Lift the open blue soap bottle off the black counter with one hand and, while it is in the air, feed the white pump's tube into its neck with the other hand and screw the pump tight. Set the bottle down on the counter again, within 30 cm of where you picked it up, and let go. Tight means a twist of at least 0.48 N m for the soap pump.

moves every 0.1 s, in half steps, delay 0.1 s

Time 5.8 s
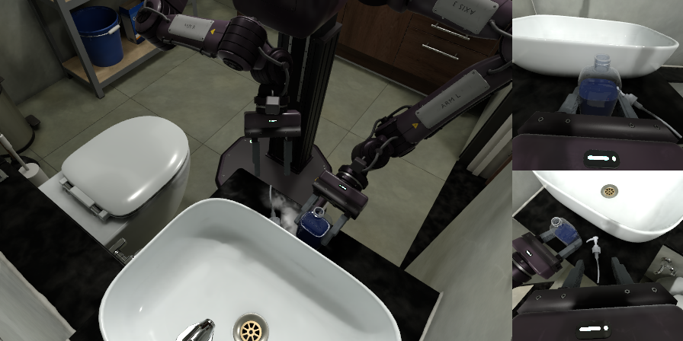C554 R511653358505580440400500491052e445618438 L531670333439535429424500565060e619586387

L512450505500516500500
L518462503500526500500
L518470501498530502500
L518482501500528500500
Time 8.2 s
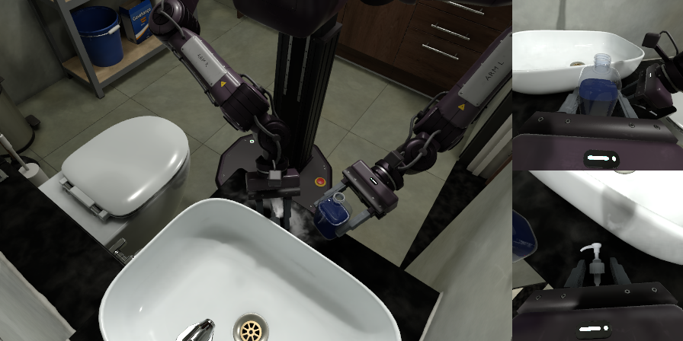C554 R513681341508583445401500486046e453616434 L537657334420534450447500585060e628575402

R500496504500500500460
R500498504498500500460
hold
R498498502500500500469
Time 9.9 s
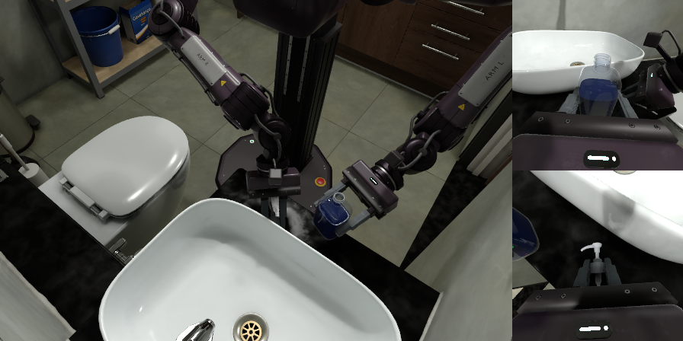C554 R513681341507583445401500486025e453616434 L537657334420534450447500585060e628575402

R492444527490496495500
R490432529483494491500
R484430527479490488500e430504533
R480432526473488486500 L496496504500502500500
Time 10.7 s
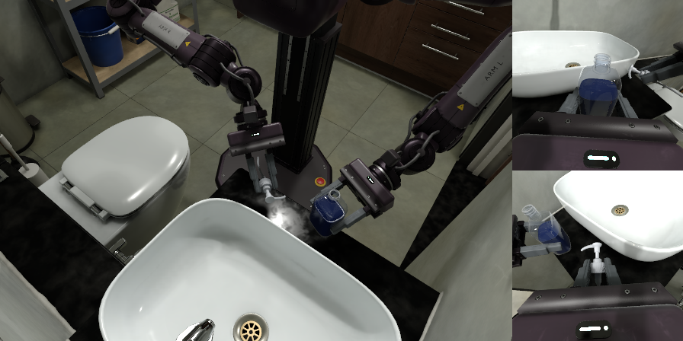C554 R507655351527562426404510474025e425615448 L534657336418534455452500588060e627575401

R476436524469488484500 L447488544500532500500
R476436524469488482500 L447490546500532500500
R478436526469488482500 L445490546500532500500
R478434526469488484500 L447488546500530500500
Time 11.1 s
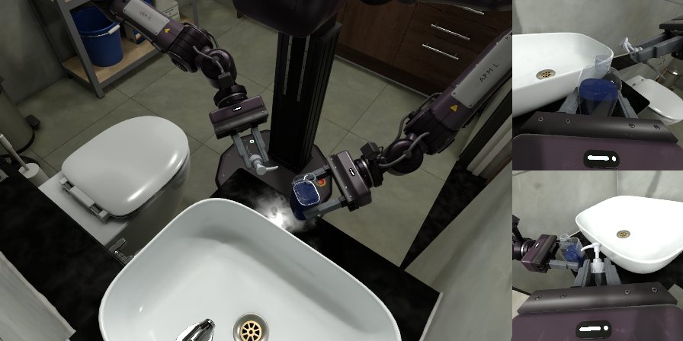C554 R502641356541539418409514462025e412614461 L522655345409534475474500597060e626576398

R476434526469488484500 L447488546500530500500
R476434528469488484500 L447490544500532500500
R476436528471488482500 L449488544500532500500
R476436528471486482500 L449488544500530500500
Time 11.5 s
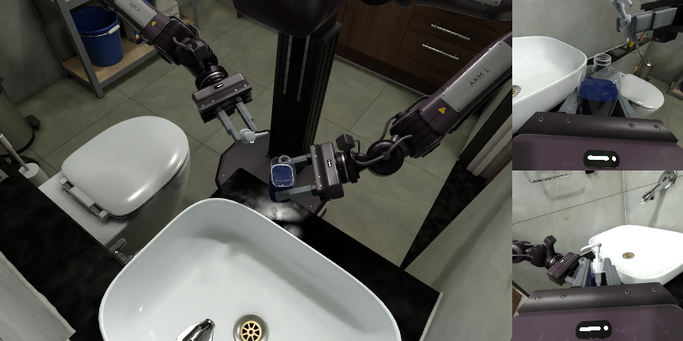C554 R497626361552514416415515450025e406614473 L510654354406534498498500600060e623579393

R476436530469486484500 L449490546500530500500
R474436530469488484500 L449490546500532500500
R474436528469488482500 L451490544500530500500
R478438528469488482500 L451488542498528500500
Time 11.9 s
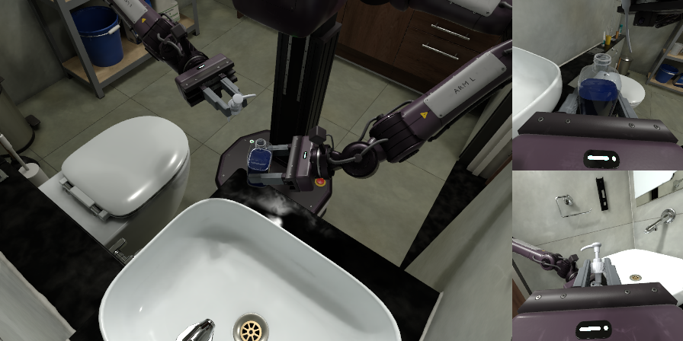C554 R491612367560488421422513439025e403615482 L499652364408534520522499598060e618584386

R480446528471488484500 L457490539498522500500
R482456525471488484500 L461492535500516500500
R487470519469488484500 L464492533500512500500e470510472
R495484512471488484500 L464490529500510500500
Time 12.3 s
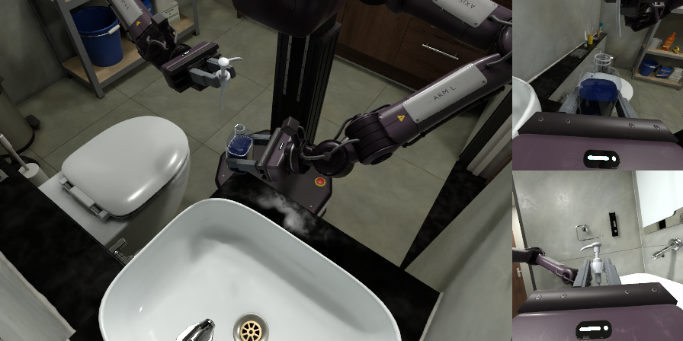C554 R487601373564464432429507429025e404617486 L489650372413534536538500592060e612589379

R499494510477490486500 L472492522500508500500
R499500508483494489500 L481496517
R500500506490498495500 L491496511
L496496506
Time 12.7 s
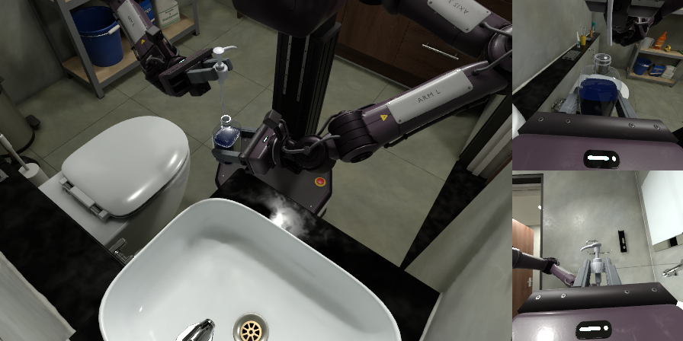C554 R486599374564446445435501424025e408623483 L482649376416534541544500590060e607590375

hold
L500498504500502500500
hold
hold
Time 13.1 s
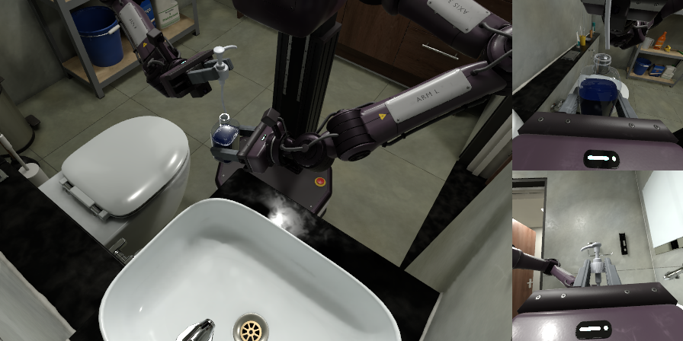C554 R486599374563445446435500424025e409624482 L482649377416534541544500590060e607590375

R498504502498500502500
R498512502496500504500
R500522504
R500532504498500502500
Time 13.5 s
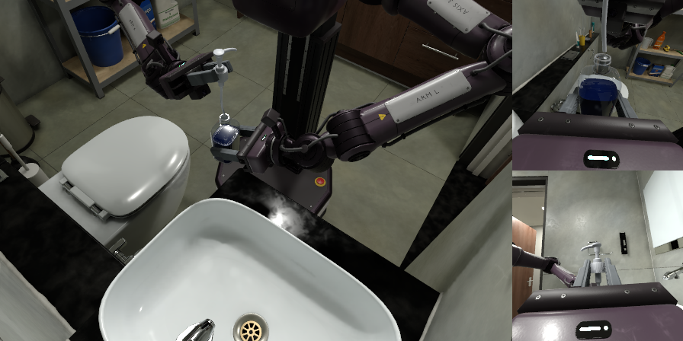C554 R486601374564445447435498424025e409624482 L482649377416534542544500590060e607590375

R500544504
R500554504
R500558506
R500554506
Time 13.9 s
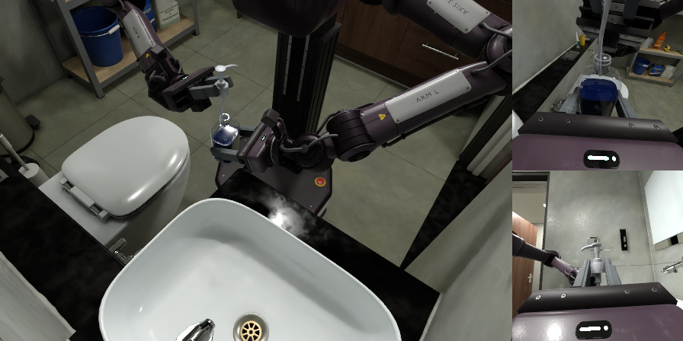C554 R486610374565445447435497424025e411627482 L482649377416534542544500590060e607590375

R502546504
R502536502
R500526502
R500516504
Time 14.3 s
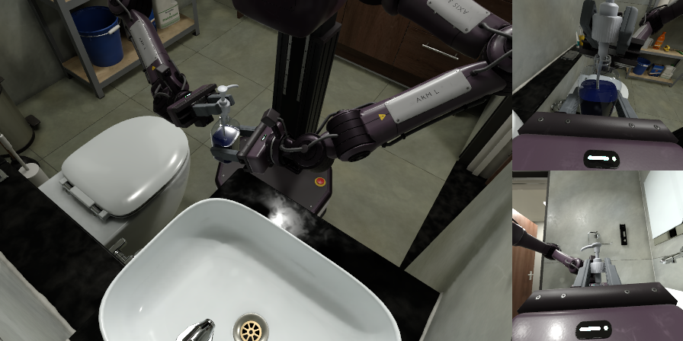C554 R486621375565445447435497424025e414631482 L482649377416534542544500590060e607590375

R500508504
hold
R498500502
hold
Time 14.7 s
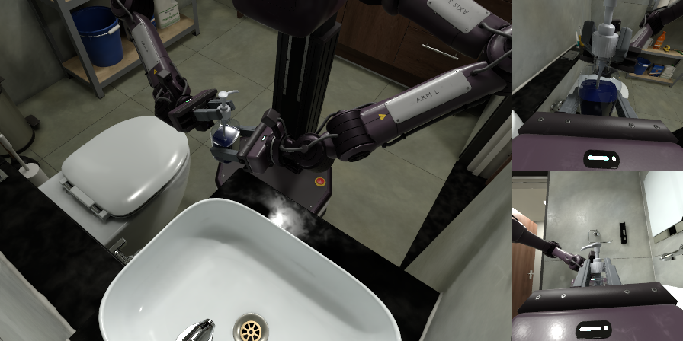C554 R486624375565445447435497424025e415631482 L482649377416534542544500590060e607590375

hold
hold
R500500504
R500502504
R500504504
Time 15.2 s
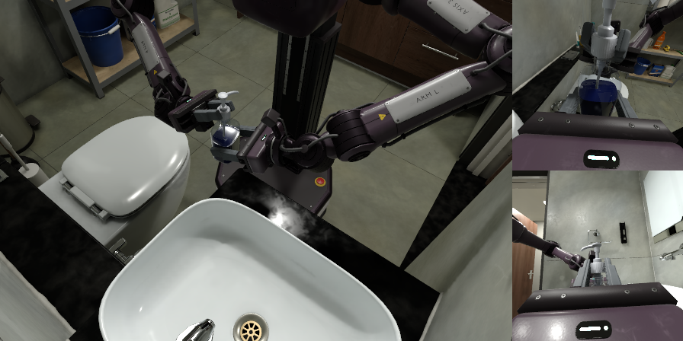C554 R486624375565445447435497424025e415632482 L482649377416534542544500590060e607590375

R500504504
R500504504
R498504502
R498504502
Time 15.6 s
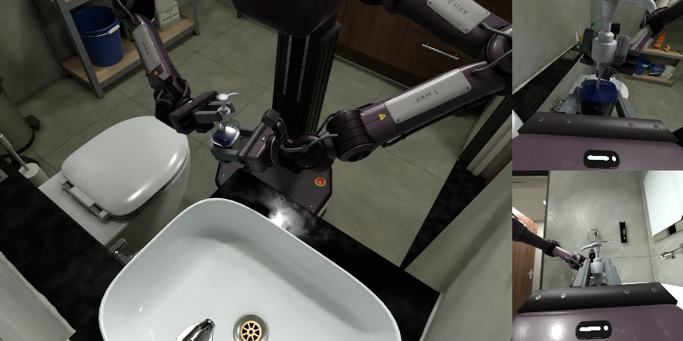C554 R486625375565445447435497424025e416632482 L482649377416534542544500590060e607590375

R500506502
R500508504
R500508504
R500506504
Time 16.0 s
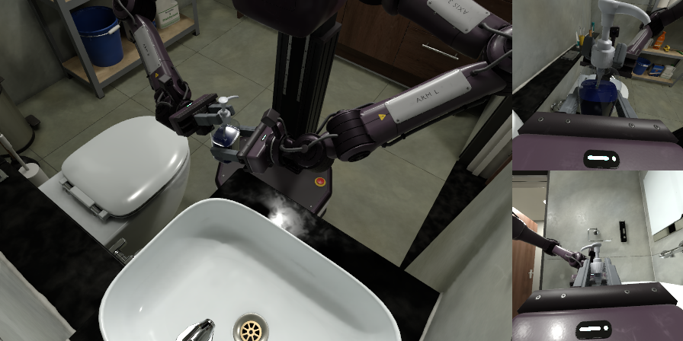C554 R486627375565445447435497424025e416633482 L482649377416534542544500590060e607590375

hold
hold
hold
R498500502500500500523
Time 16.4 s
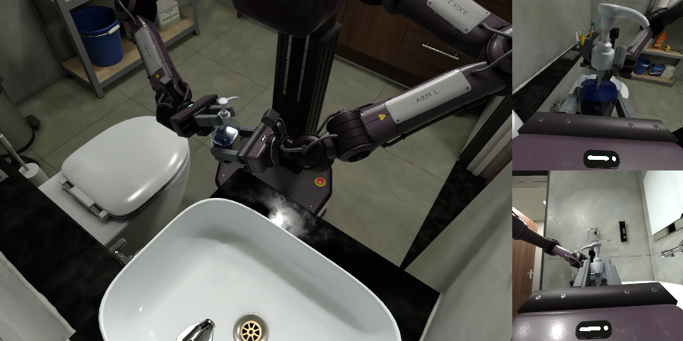C554 R486628375565445447435497424025e417633482 L482649377416534542544500590060e607590375

hold
hold
R500498504 L500496502
hold
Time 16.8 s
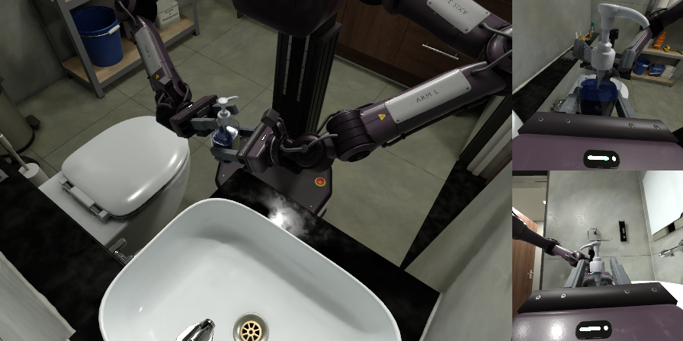C554 R486628375565445447435497424048e417633482 L482649377416534542544500590060e607590375

hold
R498500504502500504536
R494502506509500511500
R493502509513500519500
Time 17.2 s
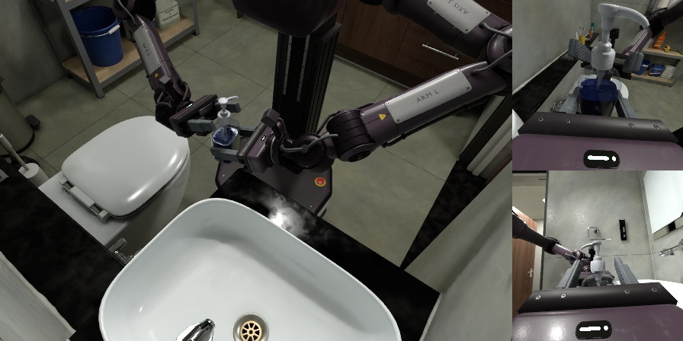C554 R486628375566448446435497424070e416633482 L482649377416534542544500590060e607590375

R495502508516500525500 L498498502498500500500
R497502508516500529500 L500498502496500500500
R497502508513502533500 L500498502494500500500
R499500508509504535500 L500498502494500498500
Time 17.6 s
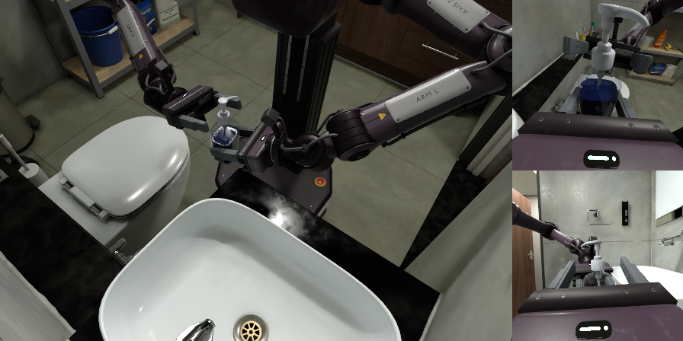C554 R485629376574468441436493424084e407622485 L482649377416535541544501590060e607590375

R499498508505504536500 L502498502494500498500
R498498506503502536500 L502498500492500501500
R498498506503502536500e478444498 L500498500492498501500
R500498506501500536500 L500498500492498499500
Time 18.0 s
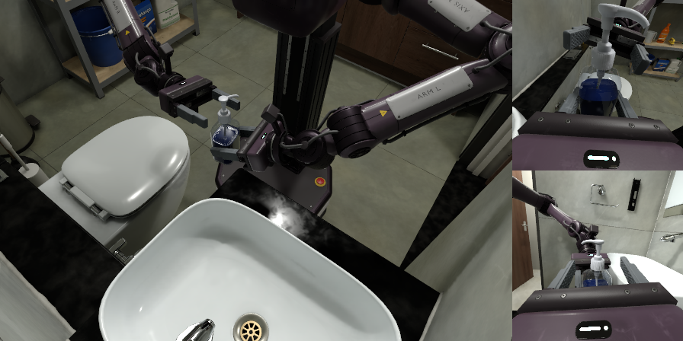C554 R485629377578491438438478425084e400610487 L482649376416538539544506590060e607589375

R500498506501498536500 L500498500492496499500
R500498506501496534500 L500496498492494499500
R500498506499494534500 L500496498490494501500
R500498506497492536500 L500496500490492501500
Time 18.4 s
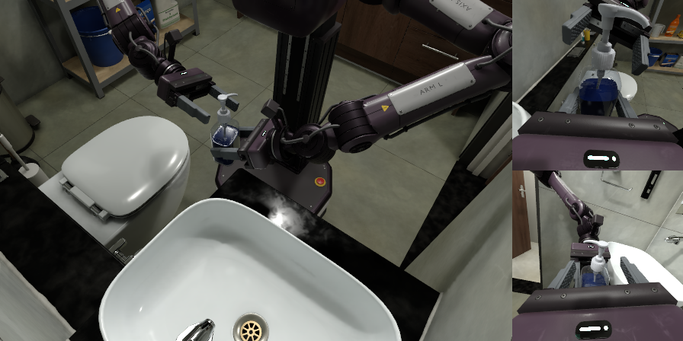C554 R485629378578513439447462424084e397599486 L482649376415541533541511591060e608589376

R500498506497492536500 L500498500490490501500
R500498506497492534500 L502498500490490501500
R502498506496490532500 L500498500492492501500
R502498506494488533500 L500496500492490501500
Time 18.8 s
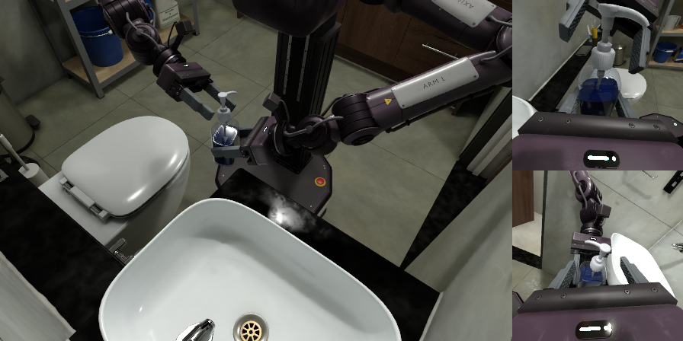C554 R485629378576532443464448423084e396590484 L482649375413543524534518592060e610588378

R502500506495488535500 L500496498490490501500
R502500506495488535500 L500496498490490503500
R502500504495488535500 L500496500492490503500
R500500504494488533500 L502496500492490503500
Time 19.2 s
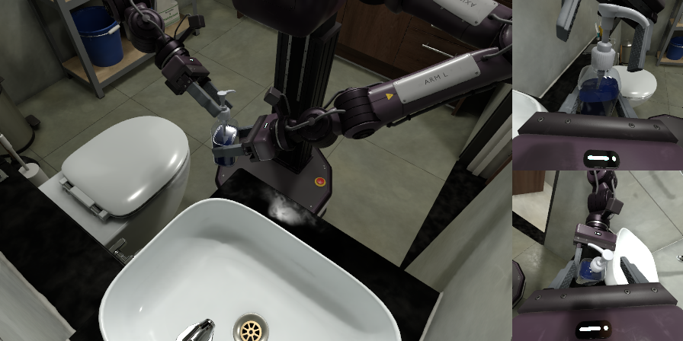C554 R485629379571549448487438423084e396581479 L482648374411543514527525593060e612587380

R500498504494488533500 L502496500492488503500
R500500504494490533500 L500496500492488503500
R502500506495488535500 L500496500492490503500
R500500506497488534500 L500496500492492503500
